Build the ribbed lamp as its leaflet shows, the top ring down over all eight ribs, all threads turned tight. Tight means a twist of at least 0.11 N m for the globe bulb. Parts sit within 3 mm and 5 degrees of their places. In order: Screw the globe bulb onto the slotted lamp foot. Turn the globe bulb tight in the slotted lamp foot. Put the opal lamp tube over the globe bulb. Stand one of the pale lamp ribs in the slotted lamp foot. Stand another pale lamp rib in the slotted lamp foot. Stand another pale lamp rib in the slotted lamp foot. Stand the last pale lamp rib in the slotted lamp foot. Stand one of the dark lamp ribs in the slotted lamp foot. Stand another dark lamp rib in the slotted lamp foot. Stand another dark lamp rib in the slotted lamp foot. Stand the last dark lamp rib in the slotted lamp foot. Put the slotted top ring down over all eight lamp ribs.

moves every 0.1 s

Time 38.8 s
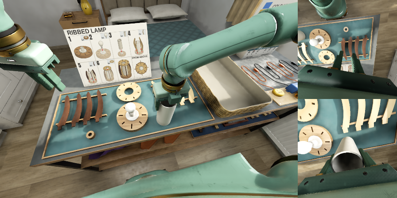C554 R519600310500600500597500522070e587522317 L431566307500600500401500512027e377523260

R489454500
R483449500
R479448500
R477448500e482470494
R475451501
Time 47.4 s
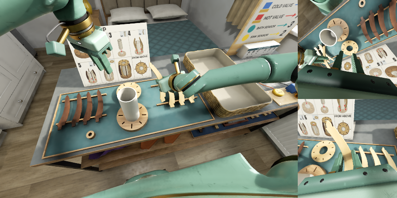C554 R514600350462557572586492551025e603547310 L466567329511599508417505555027e399529284

R496478493536487512500e522525478 L551500531508518497500
R496479492536487512500e518524480 L550500531508518497500
R497482491533488510500e513522483 L547500529507517497500
R498487492526490508500e508515488 L537500523506514497500
R499491493518493505500 L525499515505510498500
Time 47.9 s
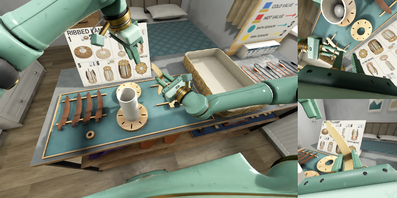C554 R512591346440506580577477559025e610557301 L488567343519597514436501577027e421536294

R499496496510496503500 L513499508
R500499499 L506499504502502499500
R500500500
R500500499501500500500
R500499499
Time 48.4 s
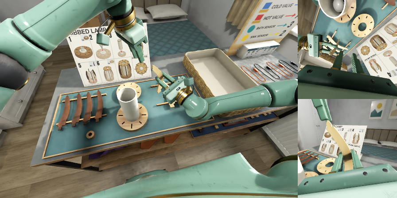C554 R512590346438500579576474559025e611559300 L491567345521597516439500579027e425537295

hold
hold
L507499494500500501500
L516499488499500501500
L526499481
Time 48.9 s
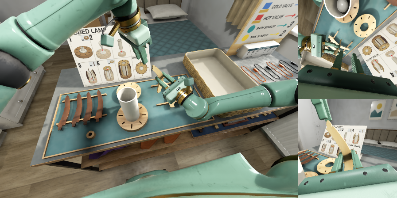C554 R512590346439500579576474559025e611559300 L495567342520597515438500579027e426536295

L531502479499500501500
L526513488499501501500
L517523499
L510526505
L507520505
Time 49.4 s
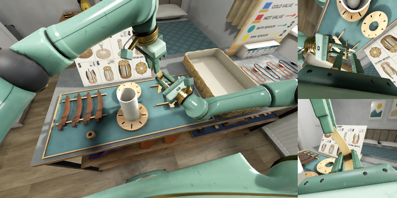C554 R512590346439500579576474559025e611559300 L505575339519597514439501579027e434540296

L504512502
L502505500500500500474
hold
hold
hold
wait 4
